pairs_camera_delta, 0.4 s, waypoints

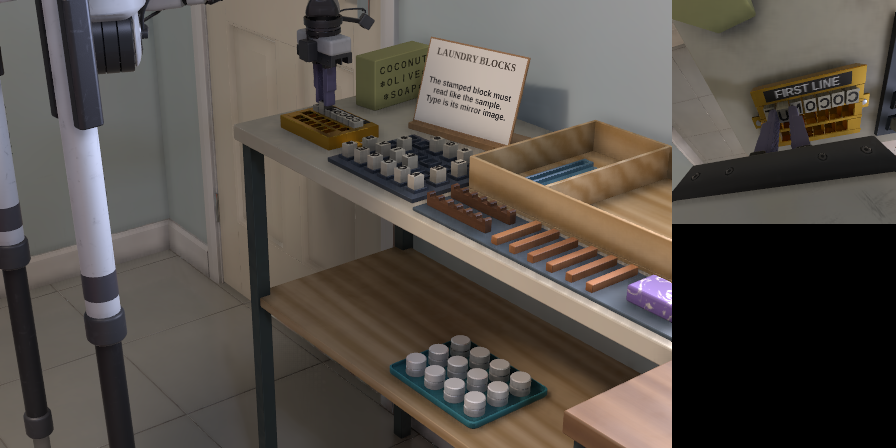R -19 -233 2064, 3 91 41, 57 32 -75, 15. Base. Camera 690, -2 -91 -41

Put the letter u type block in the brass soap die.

position x=+0 y=+5 z=+3 rotation rx=+0.0 ry=+0.0 rz=+0.1 grip=+15 | base forward=+0 left=+0 turn_left=+0.0
